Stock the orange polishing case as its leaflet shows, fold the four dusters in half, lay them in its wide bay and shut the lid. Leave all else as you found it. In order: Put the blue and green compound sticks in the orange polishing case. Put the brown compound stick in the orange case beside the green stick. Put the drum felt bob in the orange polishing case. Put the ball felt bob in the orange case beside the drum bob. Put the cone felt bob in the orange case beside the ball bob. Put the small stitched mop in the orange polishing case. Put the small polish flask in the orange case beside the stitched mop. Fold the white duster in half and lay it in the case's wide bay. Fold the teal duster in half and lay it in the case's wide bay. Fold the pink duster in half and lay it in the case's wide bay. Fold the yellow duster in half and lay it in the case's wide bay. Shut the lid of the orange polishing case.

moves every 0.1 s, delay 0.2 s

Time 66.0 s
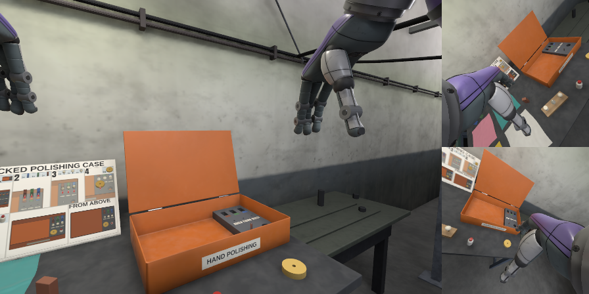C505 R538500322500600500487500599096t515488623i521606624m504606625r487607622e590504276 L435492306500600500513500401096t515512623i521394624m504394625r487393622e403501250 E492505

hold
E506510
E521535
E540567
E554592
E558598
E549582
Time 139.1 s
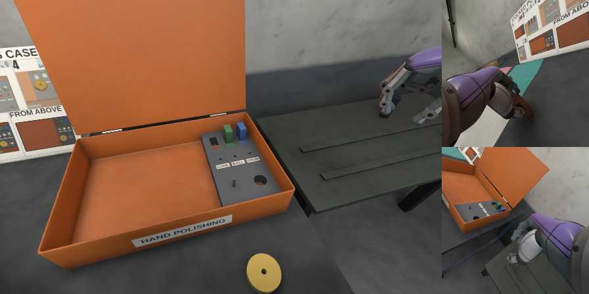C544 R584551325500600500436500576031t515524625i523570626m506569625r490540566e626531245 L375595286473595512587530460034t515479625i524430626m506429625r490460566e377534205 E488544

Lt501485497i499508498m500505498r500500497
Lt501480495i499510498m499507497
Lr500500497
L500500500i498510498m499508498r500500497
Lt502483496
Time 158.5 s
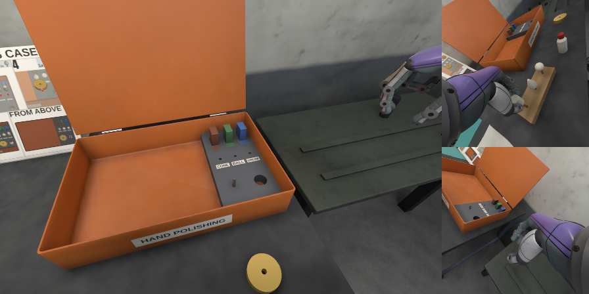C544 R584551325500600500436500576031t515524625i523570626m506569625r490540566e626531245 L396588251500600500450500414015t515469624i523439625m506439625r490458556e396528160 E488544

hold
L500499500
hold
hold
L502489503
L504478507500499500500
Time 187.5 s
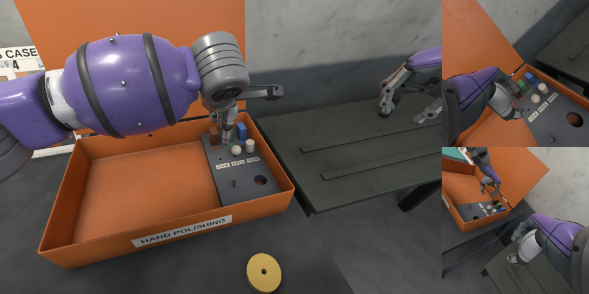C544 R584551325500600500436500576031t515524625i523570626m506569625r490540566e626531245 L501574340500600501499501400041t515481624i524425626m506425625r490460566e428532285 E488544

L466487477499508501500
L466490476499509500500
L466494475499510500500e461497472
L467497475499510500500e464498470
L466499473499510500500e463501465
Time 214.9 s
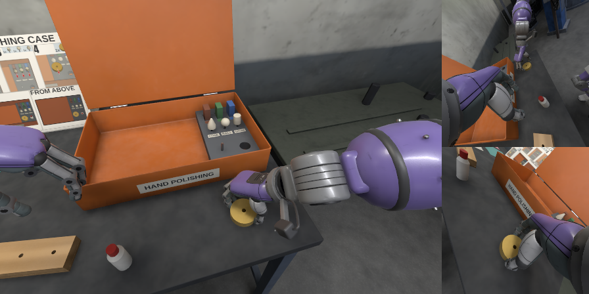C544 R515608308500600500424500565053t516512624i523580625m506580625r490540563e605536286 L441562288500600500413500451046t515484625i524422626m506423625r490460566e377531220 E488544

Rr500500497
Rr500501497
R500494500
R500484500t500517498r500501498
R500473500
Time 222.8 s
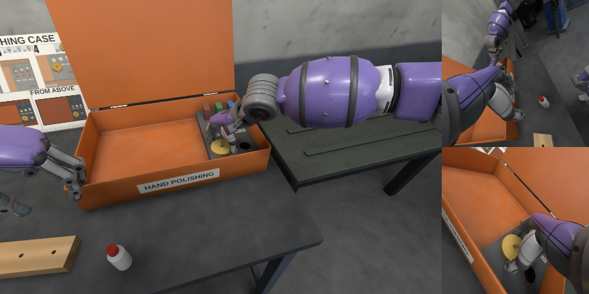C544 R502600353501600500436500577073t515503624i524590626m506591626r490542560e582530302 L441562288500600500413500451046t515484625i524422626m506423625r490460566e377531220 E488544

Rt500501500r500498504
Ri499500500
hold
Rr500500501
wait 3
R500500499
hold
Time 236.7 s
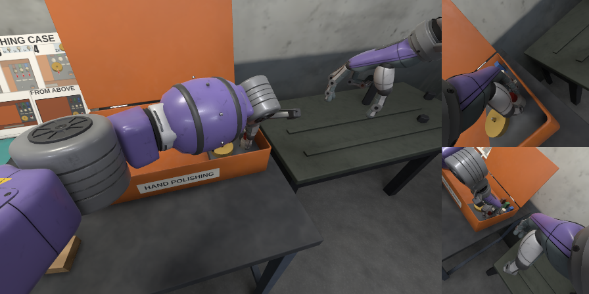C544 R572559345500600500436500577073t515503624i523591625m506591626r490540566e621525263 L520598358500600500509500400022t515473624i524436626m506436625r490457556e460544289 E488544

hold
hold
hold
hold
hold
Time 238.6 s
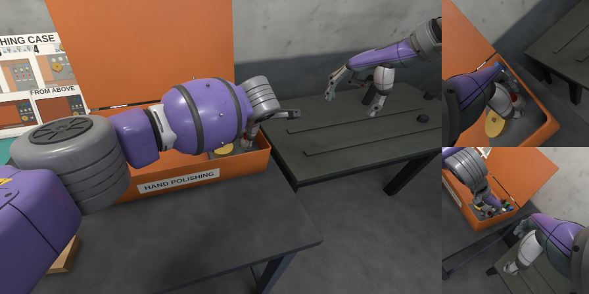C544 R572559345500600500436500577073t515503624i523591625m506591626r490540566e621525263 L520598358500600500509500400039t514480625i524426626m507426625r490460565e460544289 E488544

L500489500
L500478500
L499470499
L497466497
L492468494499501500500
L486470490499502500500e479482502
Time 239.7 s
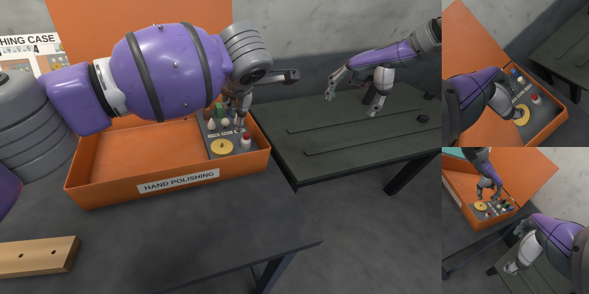C544 R572559345499600500436499577073t515503624i523591625m506591626r490540566e621525263 L509574350500600501504501400039t515480625i524426626m507426625r490460566e441531289 E488544

L468486477499503501500
L467489477499503500500
L466492478499504500500e463496483
L465495478499504500500e462496480
L465495478499503500500
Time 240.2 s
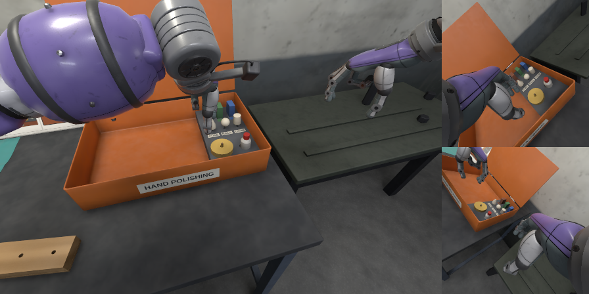C544 R572559345499600500436499577073t515503624i523591625m506591626r490540566e621525263 L491566338500600501498501400039t515480625i524426626m507426625r490460566e419529281 E488544

L465495478499503500500
L464495478499504500500
L465496478499504500500
L465495478499503500500
L465495479499503500500e470497465
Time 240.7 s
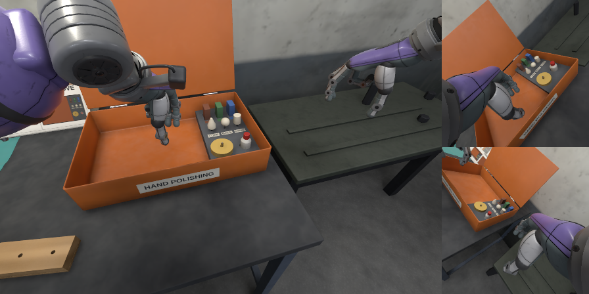C544 R572559345499600500436499577073t515503624i523591625m506591626r490540566e621525263 L471563325500600500491500400039t515480625i524426626m506426625r490460566e400529267 E488544

L465495479499503500500e472497463
L466495479500503500500e477497463
L469496480500504500500
L473496483
L478497486499502501500
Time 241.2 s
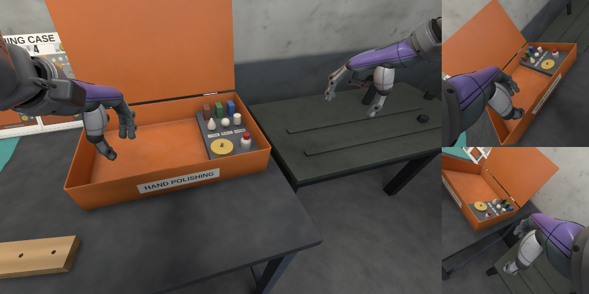C544 R572560345499600500436499577073t515503624i523591625m506591626r490540566e621525263 L452561314500600501485501401039t515480625i524426626m506426625r490460566e385528247 E488544

L488498493i500501500
hold
hold
hold
E502502
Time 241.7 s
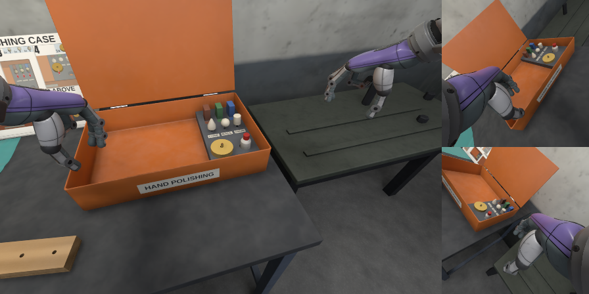C544 R572560345500600500436500577073t515503624i523591625m506591626r490540566e621525263 L445560309499600500482500402038t515480625i524427626m506426625r490460566e382528240 E488544

E515513
E536530
E549541
E544537
hold
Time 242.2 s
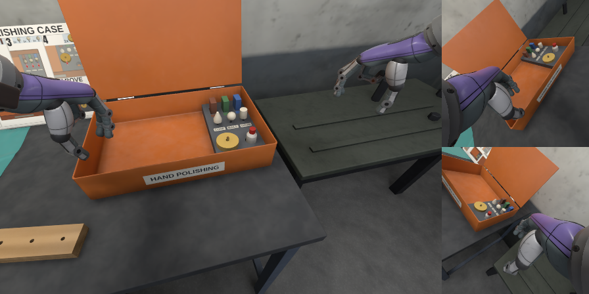C548 R582558340500600500443500582073t515503624i523591625m506591626r490540566e623524253 L452558315499600500474500404038t515480625i524427626m506426625r490460566e383527251 E493548

hold
hold
hold
hold
hold
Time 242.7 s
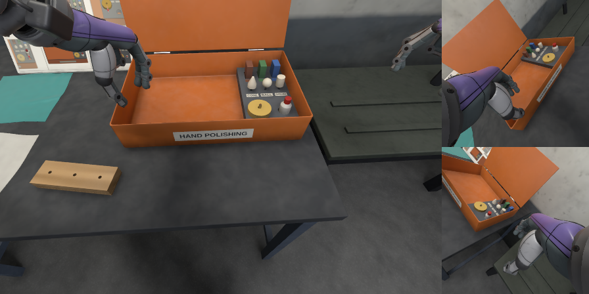C554 R595556331500600500454500589073t515503624i523591625m506591626r490540566e626522240 L463556322499600500462500408038t515480625i524427626m506426625r490460566e387525267 E500554

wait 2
B500502500
B500505500
B500508500
B500510500
B500512500
B500514501
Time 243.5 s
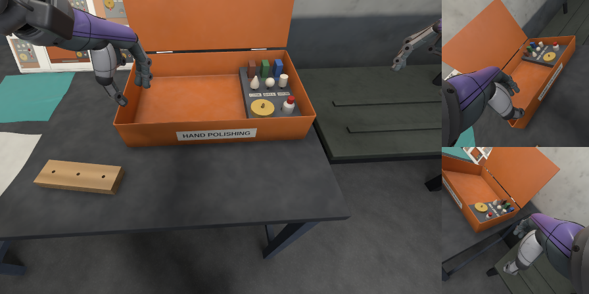C554 R595556331500600500454500589073t515503624i523591625m506591626r490540566e626522240 L463556322499600500462500408038t515480625i524427626m506426625r490460566e387525267 E500554

B500516501
L499500500 B500518500
B500520500
B500522501
B501525501
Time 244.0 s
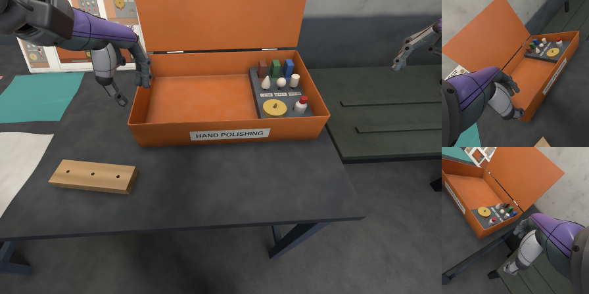C554 R595556331500600500454500589073t515503624i523591625m506591626r490540566e626522240 L463556322499600500462500408038t515480625i524427626m506426625r490460566e387525267 E500554

B501526500
B500527500
B500529501
B500531501
B500532501
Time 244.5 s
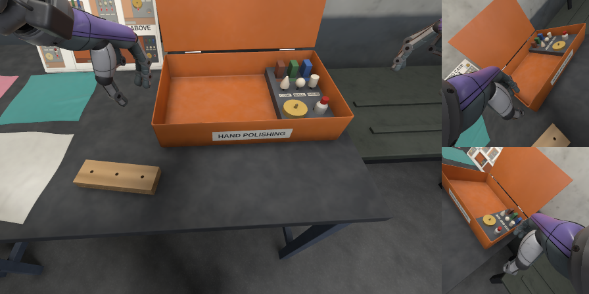C554 R595556331499600500454499589073t515503624i523591625m506591626r490540566e625522240 L463556322499600500462500408038t515480625i524427626m506426625r490460566e387525267 E500554

B500534501
B500535501
B500536501
B501537501
B501539500
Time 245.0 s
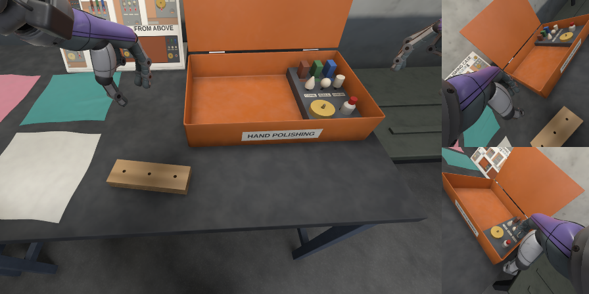C554 R595556331500600500454500589073t515503624i523591625m506591626r490540566e626522240 L463556322499600500462500408038t515480625i524427626m506426625r490460566e387525267 E500554

B500538500
B500539501
B500539501
B500540501
B500540501
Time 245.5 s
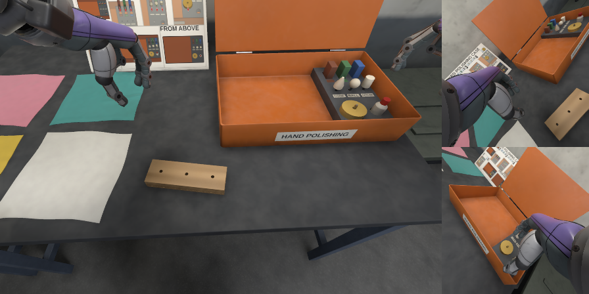C554 R595556331500600500454499589073t515503624i523591625m506591626r490540566e625522240 L463556322499600500462500408038t515480625i524427626m506426625r490460566e387525267 E500554

B501541501
B501540501
B500539501
B500539501
B500538501
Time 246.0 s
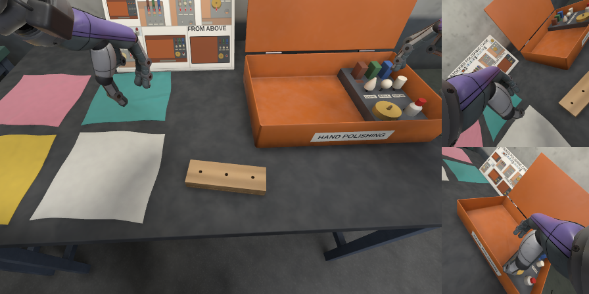C554 R595556330500600500454500589073t515503624i523591625m506591626r490540566e626522239 L463556322499600500462500408038t515480625i524427626m506426625r490460566e387525267 E500554

B500538501
B500538501
B500536501
B501534501
B501534500
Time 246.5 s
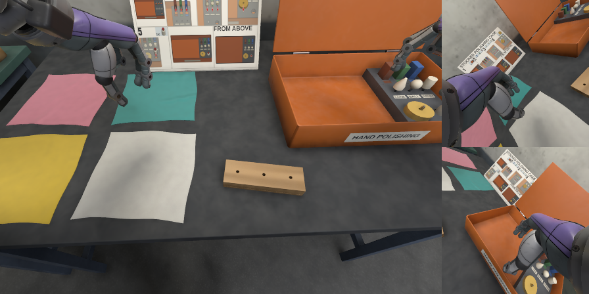C554 R595556331500600500454500589073t515503624i523591625m506591626r490540566e626522239 L463556322500600500462500408038t515480625i524427626m506426625r490460566e388525267 E500554

B500533500
B500532501
B500530501
B500528501
B500526501
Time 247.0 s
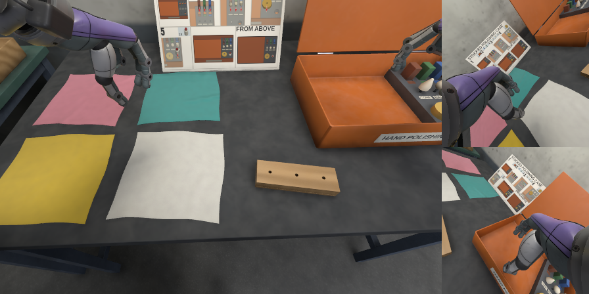C554 R595556331500600500454500589073t515503624i523591625m506591626r490540566e626522240 L463556322500600500462500408038t515480625i524427626m506426625r490460566e387525267 E500554

B500525500
B500522500
B500520500
B500518501
B501517501
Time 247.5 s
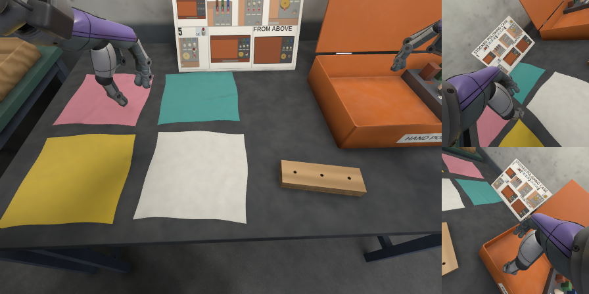C554 R595556331500600500454500589073t515503624i523591625m506591626r490540566e626522240 L463556322499600500462500408038t515480625i524427626m506426625r490460566e387525267 E500554

B501515500
B500512500
B500509500
B500507500
B500505500
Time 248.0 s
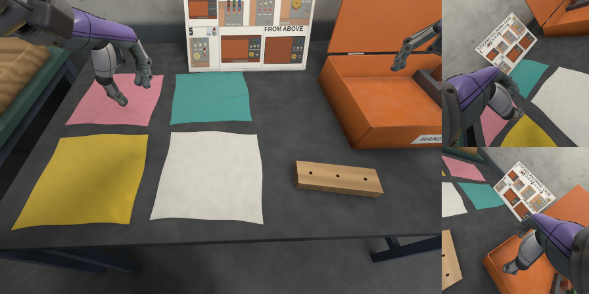C554 R595556331500600500454500589073t515503624i523591625m506591626r490540566e626522240 L463556322499600500462500408038t515480625i524427626m506426625r490460566e387525267 E500554

hold
hold
hold
hold
hold
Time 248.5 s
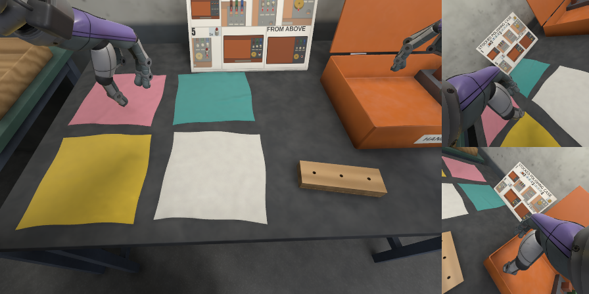C554 R595556331500600500454500589073t515503624i523591625m506591626r490540566e625522240 L463556322499600500462500408038t515480625i524427626m506426625r490460566e387525267 E500554

R489501497500501500500t500504500i500498500m501497500 L501505498500499500500t500502500i500497500m500498500
R479503494500502500500t500506500i500495500m501495500 L503510496t500508500i500492500m500492500
R472505492500503500500t500506500 L504513495500498500500t500509500i500491500m500491500
R466505490500504500500t500505500i500495500m500495500 L504515494500497500500
R463505489500505500500t500502500i500499500m500499499 L505517493500497500500
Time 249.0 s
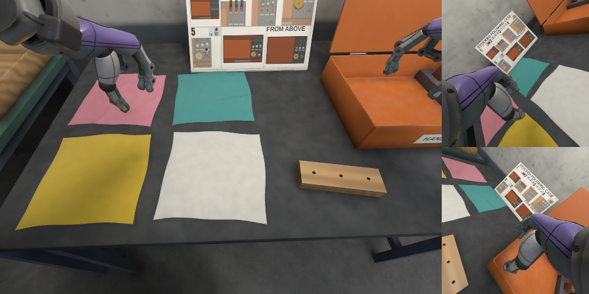C554 R587557328500600500456500590064t515508624i523587625m507587626r490540566e626522239 L464560320499600500464500407052t514486625i524420626m507420625r490460566e387526267 E500554

R462506489500505500500t500507500i500497500m500496499r500500499 L505518493500497500500
R461506489500504500500t500501500i500499500m500499500 L506518493500497500500
R461506488500504500500t500507500i500496500m500496500r500500499 L506518493500496499500
R459507488500505500500t500498500i500499500m500500501r500500501 L506518493500496499500
R460506489500505501500t500497500r500500501e492492520 L505518493500497500500
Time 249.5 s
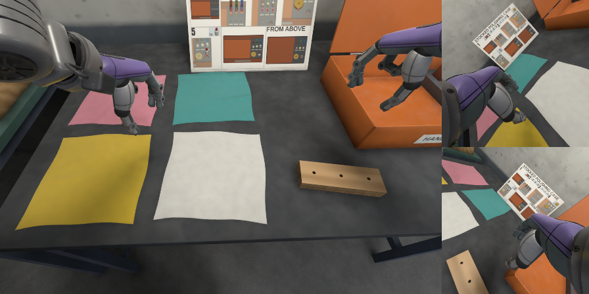C554 R566561322500600500464500593054t515514624i523583625m507583625r490540565e625521244 L467569316500600500470500405057t514489625i524417626m507417625r490460566e388530268 E500554

R461507489499505501500m500501500 L505518493500497500500
R462510489499505500500 L505519493500497500500
R464515489500505500500 L505519494500497500500
R466519489500505500500 L506518495500497500500
R467522489500505500500e482500531 L506519496
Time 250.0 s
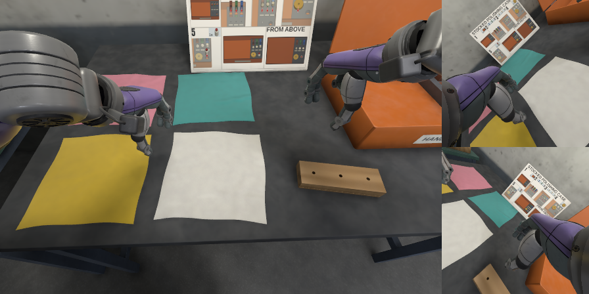C554 R545566316500600500473500596057t515511624i523583625m507583625r490540566e619519258 L470580313500600500476500403057t514489625i524417626m507417625r490460566e390536270 E500554

R469524490500505501500e479502532 L505519499500499500500e504507504
R469526490500505501500 L505520499500499500500
R472527492500505500500 L504519500
R476531494500505500500 L504520500500499500500
R481535496500504500500 L505520500
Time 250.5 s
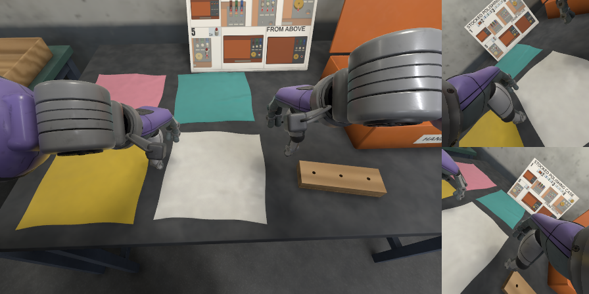C554 R528579311500600500483500599057t515511624i523583625m507583625r490540566e607522276 L472590312500600500478500402057t514489625i524417626m507417625r490460566e392541272 E500554

R486535498500502500500e482520516 L505518500500499500500
R490535499500501500500e486519511 L504517500
R492532499500501500500e488519508 L504516499
R494524500500501500500e491516505 L503512500
R497513500e494508503 L501507500500499500500
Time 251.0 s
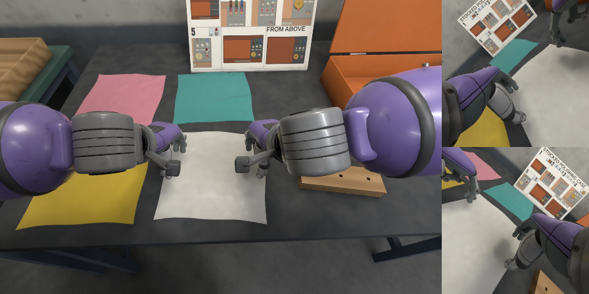C554 R520598310500600500488500599057t515511624i523583625m507583625r490540566e598533285 L475600312500600500480500402057t514489625i524417626m507417625r490460566e395547273 E500554

R499505500
hold
hold
R501504500501504500500 L501504500501496500500
R501508500502508501500 L501508500502493500500
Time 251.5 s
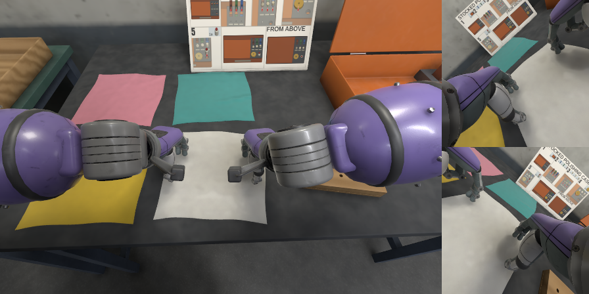C554 R519602310500600500488500599057t515511624i523583625m507583625r490540566e596535285 L475602312500600500481500402057t514489625i524417626m507417625r490460566e396548273 E500554

R500506500502506501500 L501506499502495500500
hold
L500500500
hold
R500501500
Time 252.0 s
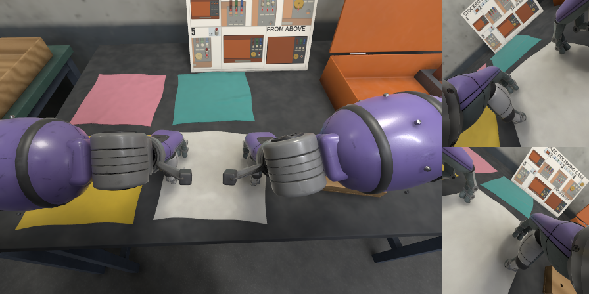C554 R519604310499600502496498600057t515511624i523583625m507583625r490540566e595538286 L476604312500600502487502401057t514489625i524417626m507417625r490460566e397551274 E500554

R500502500 L500501500
R500502500 L500503500
R500503500 L500504500
R500503500 L500503500
R500503500 L500503500
R500503500 L501503500
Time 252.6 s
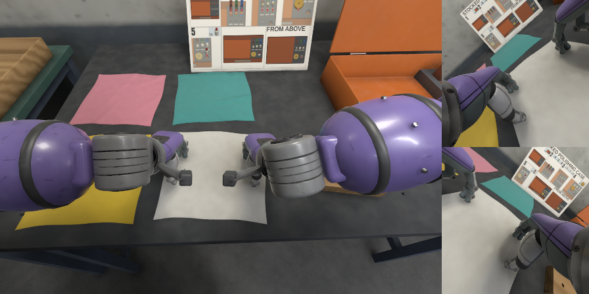C554 R519605310499600502496498600057t515511624i523583625m507583625r490540566e595539286 L475605312500600502487502401057t514489625i524417626m507417625r490460566e397551273 E500554

R500504500 L500503500t501500500
hold
L500503500
hold
Lt502500500
Rt501500501
hold
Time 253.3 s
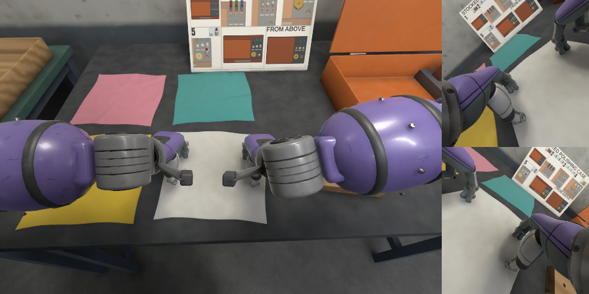C554 R519605310499600502495498600057t514511625i523583625m507583625r490540566e594539286 L476605312500600502487502401057t514490624i524417626m507417625r490460566e398551274 E500554

Lt503499500
Rt502500500
hold
Rt501502500i500497500m500497500 Lt502496501i499502500m500503500
R501503500t501505500i500495500m500495500 Lt501494501i499505500m500505500
Rm500495500 Lm500505500
Ri500495500m500495500 Li500505500m500505500
Rt500505500i500495500m500495500 Li500506500m500505500
Ri500495500m500495500 L500502501i500506500m500505500
Ri500495500m500495500 Li500506500m500505500
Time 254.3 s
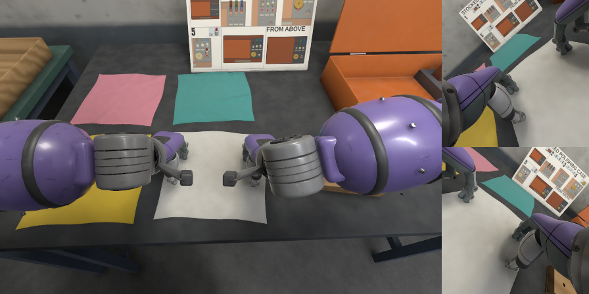C554 R519605310499600501495499600049t515512624i523576626m507576625r490540566e595539286 L476605312500600501487501401049t514488625i523423626m506424625r490460566e398551274 E500554

Rt501505500i500495500m500495500 Lt501495500i500506500m500505500
Rt501506500i500495500m500495500 L500503500i500507500m500505500
Ri500495500m500495500 Li500507499m500505500
Rt500507500i500495500m500495500 Lt502493499i500507499m500505500
Rt500502500i500495500m500495500 Li500507500m500505500
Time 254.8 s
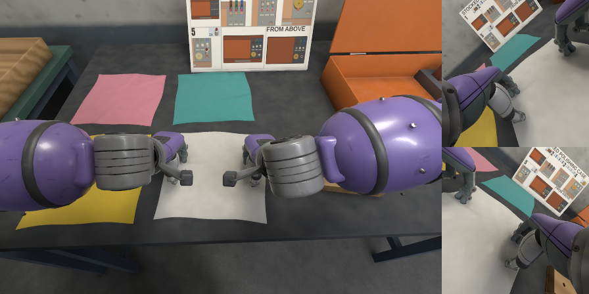C554 R519605310499600501495499600041t515512625i523568626m507568625r490540566e595539286 L476605312500600502487502401041t513488625i524432626m506432625r490460566e398551274 E500554

Ri500494500m500495500 Lt502492500i500505500m500505500
Ri500494500m500495500 Li500506500m500505500
Ri500494500m500495500 Lt501493500i500506500m500505500
Ri500493500m500495500 Lt501492500i500507500m500505500
R500503500500500499500i500492499m500494500 Lt501491500i500508499m500506500
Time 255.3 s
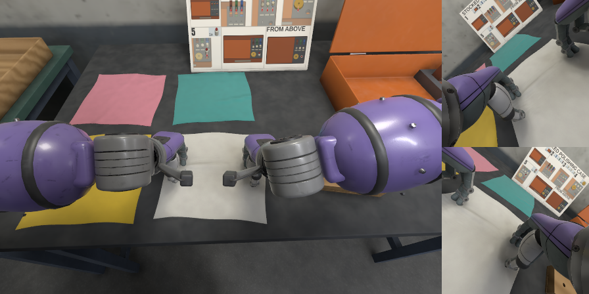C554 R519605310499600502496498600034t515511625i524561626m507560625r490540566e595539286 L476605312500600502487502401029t514484625i524440626m506439625r490460566e398551274 E500554

Ri500497499m500494500 Lt500492500i500503499m500506500
Rm500494500 L500503499t500491500m500506500
Rm500494500 Lt501491499m500506499
Rm500494499 Lt501490499m500506500
Rt502521497i498491497m499492496r500500498 Lt501489499m500504500
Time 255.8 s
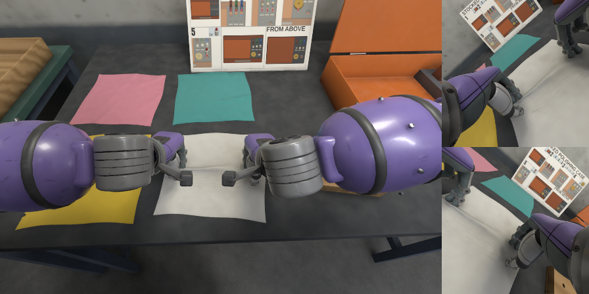C554 R519605310500600502496498600026t514514624i524557626m507552626r490540566e594539286 L476605312500600502487502401014t514476625i524445626m507448626r490460566e397551274 E500554

R500504499t503537491i497483494m498486491r500500497 L499502502t501488499
Rt505547483i495479490m497483488r500500497 L499502502t501487499
Rt504533485i496484492m498486491r500500497 Lt501488499
Rt504532485i495485493m498485491r500500497 Lt500492499
R500502501t504533485i495484493r500500497 L500503501t502479493i498509497m499508496r500500499
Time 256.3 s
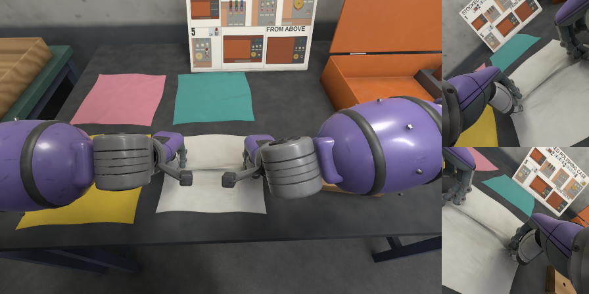C554 R519606310500600502495498600000t516532622i523546623m505543622r490540563e594539286 L476605312500600502487502401005t515469626i524445626m507453626r490460566e397551274 E500554

R501503500t504534484i494483492r500500497 Lt504465484i496516493m497515490r500500497
Rt504536483i494483491r500501497 Lt505457476i495520490m496520486
Rt504537482r500501497 Lr500500497
Rt504538482 Lr500500497
Rr500501498
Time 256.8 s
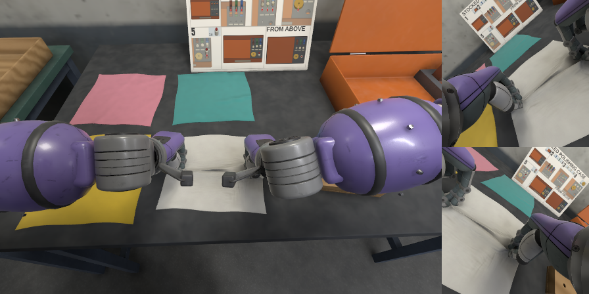C554 R519606310500600502496498600000t516532623i523545624m506542622r490541558e594539286 L476605312500600502487502401000t517464625i523450624m507453625r490460563e398552274 E500554

L498503500r500500497
Rr500502499
Rt504538481 Lr500499497
L499504500
hold
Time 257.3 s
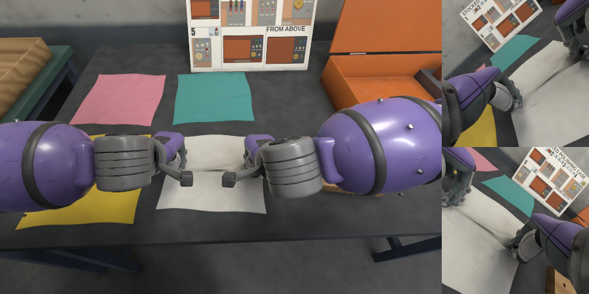C554 R519606310500600502496498600000t516532623i523545624m506542623r490543555e594539286 L476605312500600502487502401000t517463625i523449624m506453625r490459557e398552274 E500554

L498503500r500499499
Lt504459477
Lr499499499
R501503500
Lr500499500
hold
hold
hold
hold
L498504500
hold
hold
L498503500
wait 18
R501502500 L499502500
R501500500 L499499500
R500497500 L499497500
R500494500 L499494500
R500492500 L499492500
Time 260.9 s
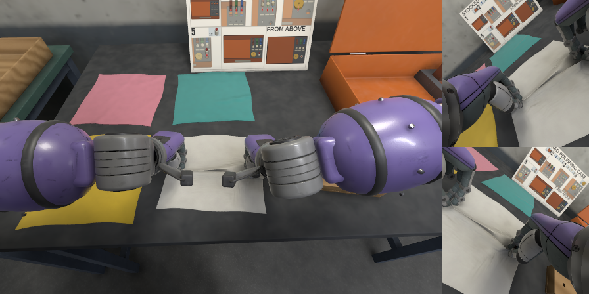C554 R519605310500600502496498600000t516533623i523545624m506542623r490543555e594539286 L476605312500600502487502401000t517463625i523450624m506455624r490457556e398551274 E500554

R501491500 L499491500
R501490500 L500491500m500501500
R500489500 L500490500
R500487500 L500487500
R500488500 L499487500
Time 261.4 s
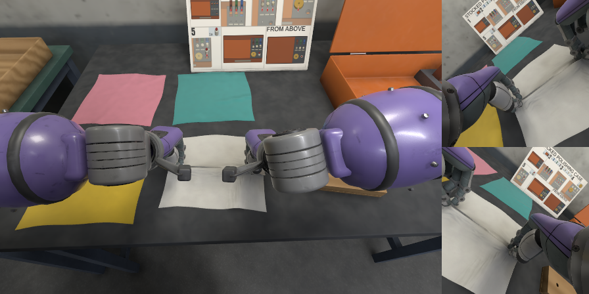C554 R519600310500600502496498600000t516535623i523545624m506542623r490543555e595536286 L476600312500600502487502401000t517461624i523448625m504470615r490457556e397549274 E500554

R501493500 L500493500
L500498500
R500500500
hold
R500499500 L500499500
R499493500e501494501 L500493500
